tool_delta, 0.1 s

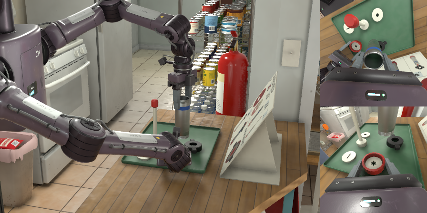R 38 704 1378, -6 44 89, 100 0 7, 67. L 79 540 1486, 0 100 0, 66 0 75, 52. Base. Camera 729, 0 35 94, 100 0 0

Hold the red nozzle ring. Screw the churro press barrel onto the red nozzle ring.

R500500500500500500490 L483449497500500479492 B500500500
